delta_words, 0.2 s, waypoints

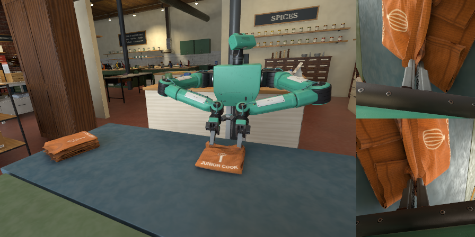R 150 419 872, -26 68 -69, -24 -74 -63, 5. L 273 420 823, -26 67 -69, 23 74 63, 4. Base. Camera 459, -2 30 95, 100 5 0

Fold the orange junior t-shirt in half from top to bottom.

R up 4 tipaway 1 open 23 L up 4 away 1 tipaway 1 open 21 B500500500
